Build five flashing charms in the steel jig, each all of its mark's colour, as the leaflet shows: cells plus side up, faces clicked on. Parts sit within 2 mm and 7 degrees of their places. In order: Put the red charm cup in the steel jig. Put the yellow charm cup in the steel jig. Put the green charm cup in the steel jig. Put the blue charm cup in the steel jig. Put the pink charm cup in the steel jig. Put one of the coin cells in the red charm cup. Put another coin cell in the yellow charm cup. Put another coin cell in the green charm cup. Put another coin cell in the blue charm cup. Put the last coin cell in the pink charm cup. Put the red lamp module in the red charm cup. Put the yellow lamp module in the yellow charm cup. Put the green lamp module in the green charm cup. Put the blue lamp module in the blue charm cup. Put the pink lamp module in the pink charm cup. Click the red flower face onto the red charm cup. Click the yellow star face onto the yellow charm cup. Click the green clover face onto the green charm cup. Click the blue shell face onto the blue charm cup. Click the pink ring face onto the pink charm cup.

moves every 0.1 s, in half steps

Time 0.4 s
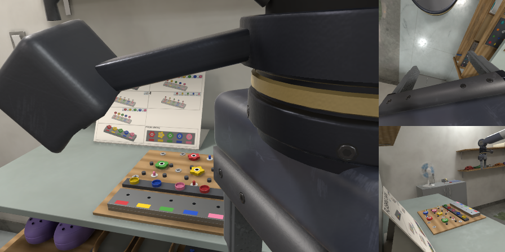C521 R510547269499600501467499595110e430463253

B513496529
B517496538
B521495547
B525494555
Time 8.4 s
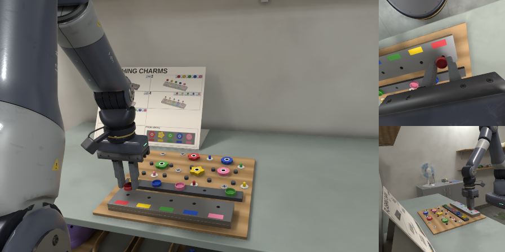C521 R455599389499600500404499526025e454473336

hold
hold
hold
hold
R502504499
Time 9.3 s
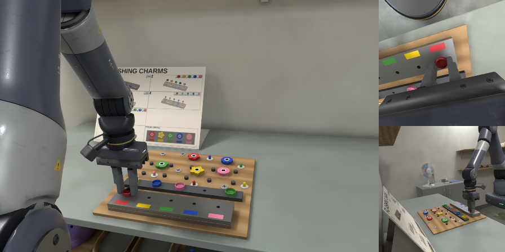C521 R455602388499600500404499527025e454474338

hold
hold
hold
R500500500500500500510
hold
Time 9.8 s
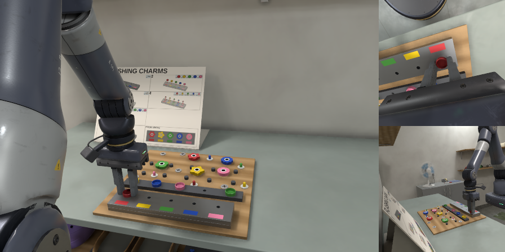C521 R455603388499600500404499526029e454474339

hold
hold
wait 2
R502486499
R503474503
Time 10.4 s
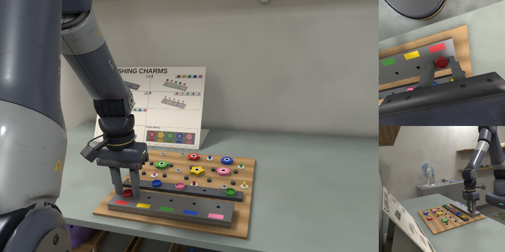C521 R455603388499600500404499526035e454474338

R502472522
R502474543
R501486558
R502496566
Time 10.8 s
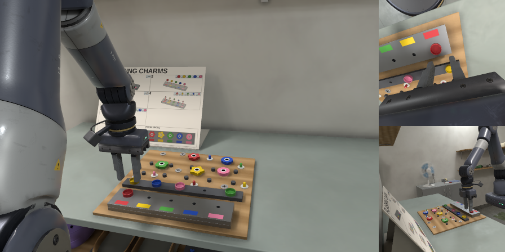C521 R455597397499600500404499526035e454475340

R502504556
R501506538
R501504517
R501500504
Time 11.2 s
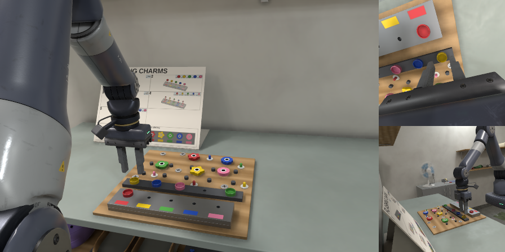C521 R455598406499600500404499526035e454479345

hold
hold
R500520497
R500540497
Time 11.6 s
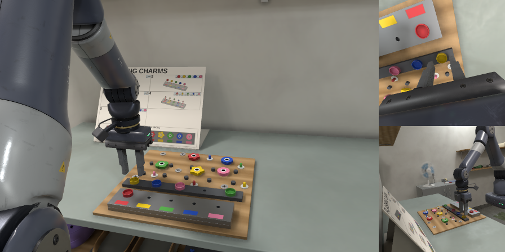C521 R455601406499600500404499526035e454480346

R500538497
R500522497
hold
hold
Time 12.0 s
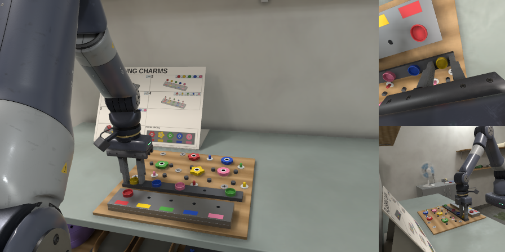C521 R455606406499600500404499526035e454483350

hold
R502500499500500500486
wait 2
R500498497
hold
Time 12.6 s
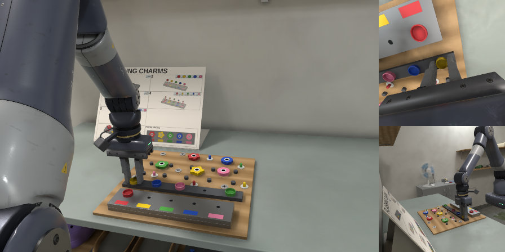C521 R455606406499600500404499526025e454483350

hold
hold
R502486499
R502470496
R507458486
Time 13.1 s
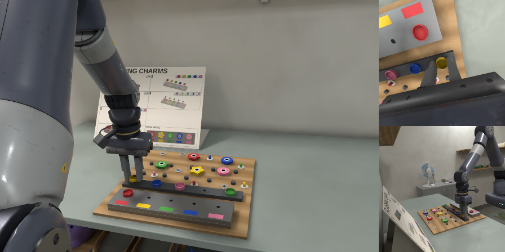C521 R455603406499600500404499526025e454481348

R517454473
R530466452
R541482433
R544494428
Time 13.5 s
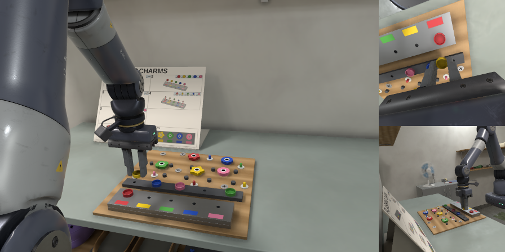C521 R461596396499600500404499526025e457474338

R541500433
R532508448
R522514467
R512512483
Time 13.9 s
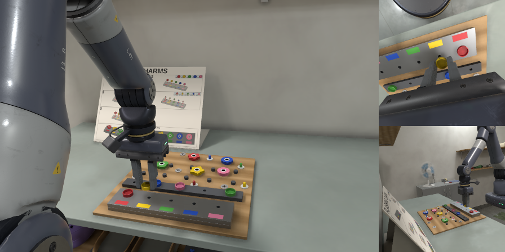C521 R468597385499600500404499526025e460471333

hold
hold
hold
R500510500
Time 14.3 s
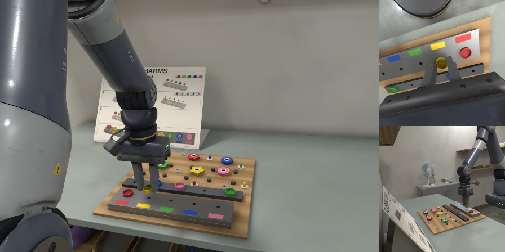C521 R469598384499600500404499526025e460471333

R499522498
R499524498
R500518500
R500510500
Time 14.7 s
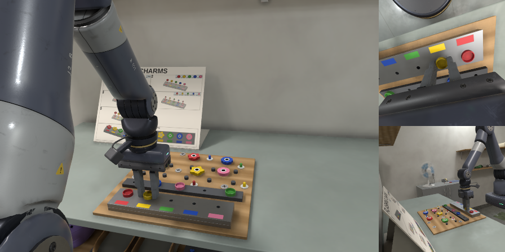C521 R468603384499600500404499526025e461474337

hold
hold
R500500497500500500510
hold
hold
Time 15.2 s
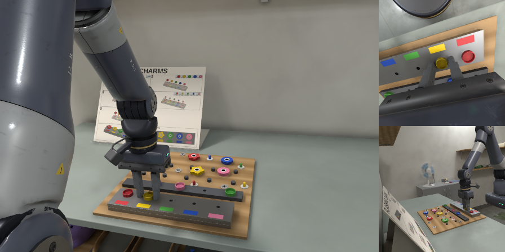C521 R468603384500600500404500526035e461474337

hold
hold
hold
R502486499
R506472501
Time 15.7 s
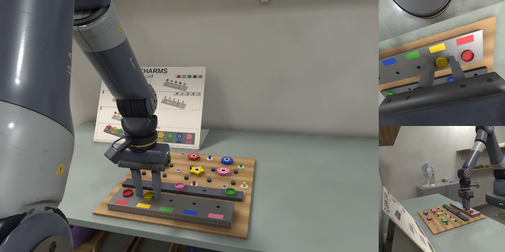C521 R468601384499600500404500526035e461473336

R524462501
R545464502
R568476504
R585490505
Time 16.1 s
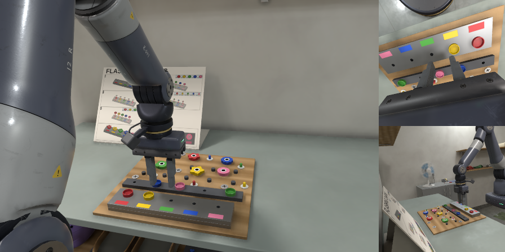C521 R480595385499600500404499526035e464471332

R596496507
R599498507
R599498507
R599500507
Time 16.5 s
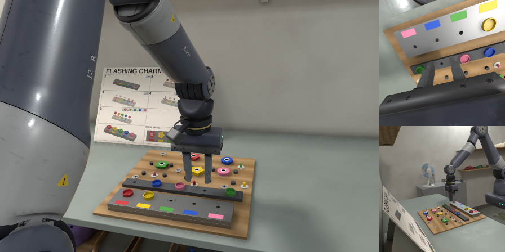C521 R501595387499600500404499526035e474474334

R590502506
R579506505
R558514504
R538518502
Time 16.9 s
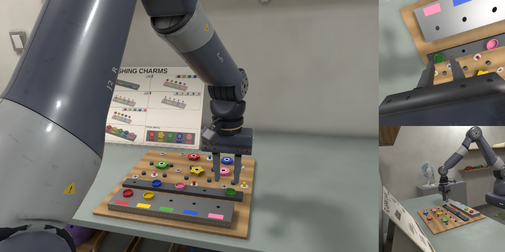C521 R517597389499600500404499526035e483479336

R518512500
hold
hold
hold
hold
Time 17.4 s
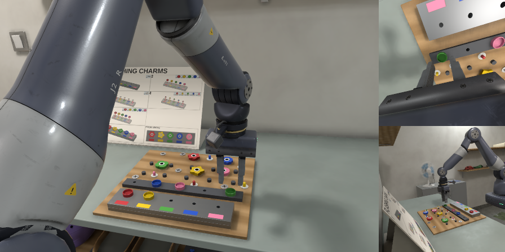C521 R518598389499600500404499526035e484480337

R499520498
R499538498
R499536498
R499520498
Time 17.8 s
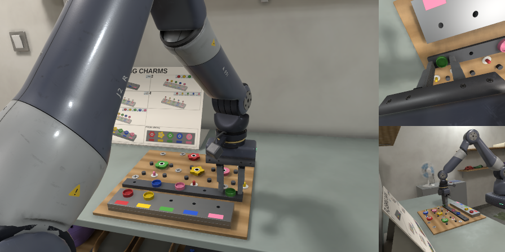C521 R518605389499600500404499526035e486483340

R499508498
hold
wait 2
R499498498501500502486
hold
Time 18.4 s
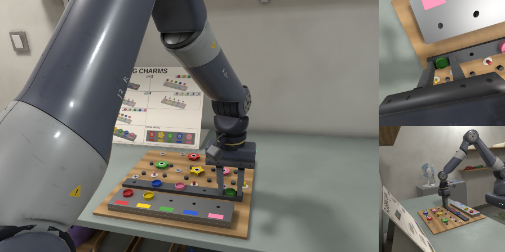C521 R518606389499600500404499526031e486484341

hold
hold
hold
hold
R502486499
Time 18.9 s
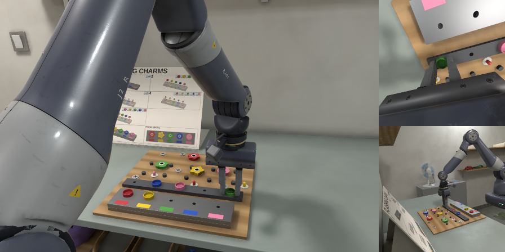C521 R518605389498600500404498526025e487484340

R499472498
R486456496
R470450491499500498500
R443462485
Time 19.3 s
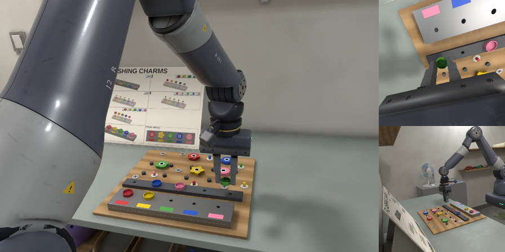C521 R513596388499600500404499526025e482479336

R419480481
R408492480
R404498478
R411502477
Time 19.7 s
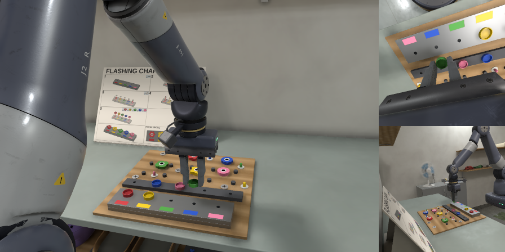C521 R493595383500600500404500526025e472473332

R422506481
R442512486
R462518492
R483512496
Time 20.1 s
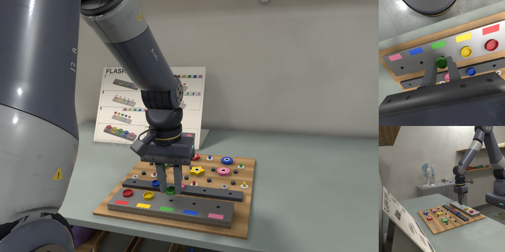C521 R482598381500600500404500526025e466471331

hold
hold
hold
R500510500
R500522500
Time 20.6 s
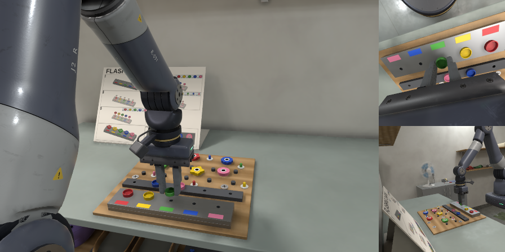C521 R482599381499600500404499527025e466472332

R502524499
R502518499
R500510497
R499504498
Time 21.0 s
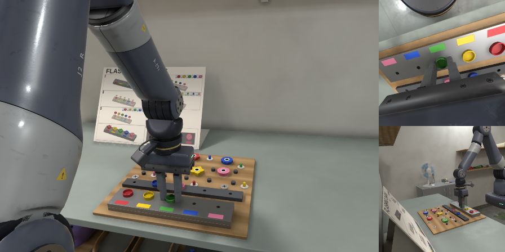C521 R482603381499600500404499527025e467474335

hold
hold
R502500499500500500510
hold
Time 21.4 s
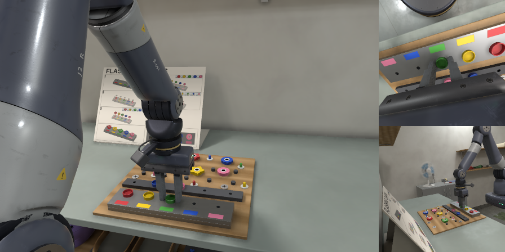C521 R482603381499600500404499526028e467474335

hold
hold
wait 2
R500488500
R498476501
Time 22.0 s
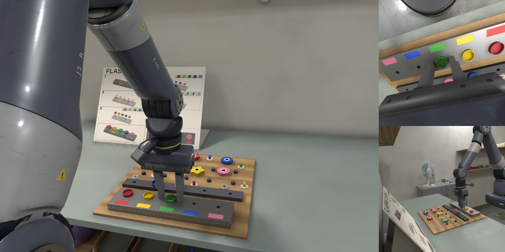C521 R482601381499600500404499527035e467473335

R491472515
R483474532
R474482550
R469492559
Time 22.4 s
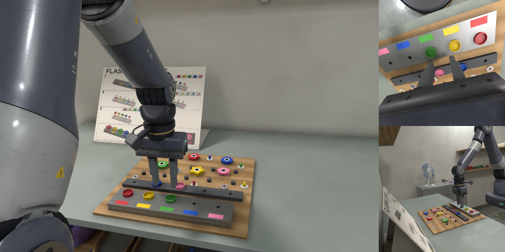C521 R477597389499600500404500526035e465473334

R467498564
R470502558
R476506543
R484508528
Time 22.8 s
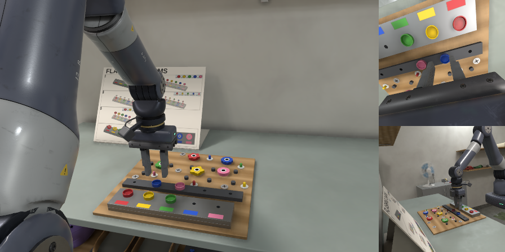C521 R471598400500600499404500526035e462477342

R493506514
R498502501
hold
hold
R502520499
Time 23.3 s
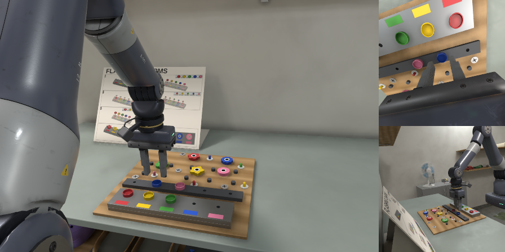C521 R471598401499600500404499526035e462478343

R502538499
R502534499
R500522500
hold
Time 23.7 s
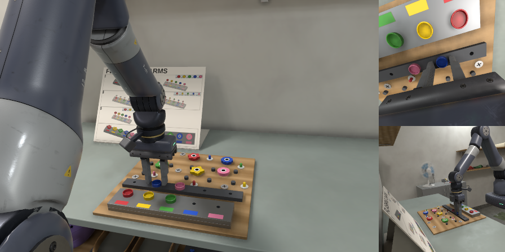C521 R471605402499600500404499526035e462481347

R500502497
R500498497
hold
R502498499500500500486
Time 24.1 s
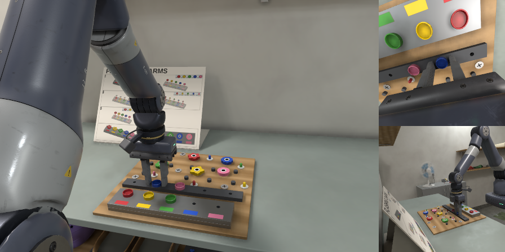C521 R471606402499600500404499526035e462481348

hold
hold
hold
hold
hold
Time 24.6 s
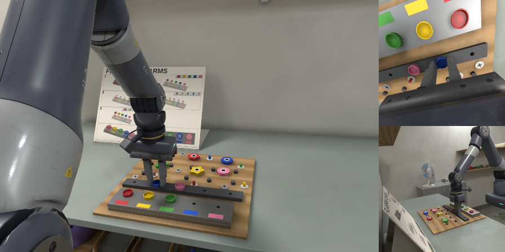C521 R471606402499600500404500526025e462481348

R499486498
R500472497
R510458490
R521452478
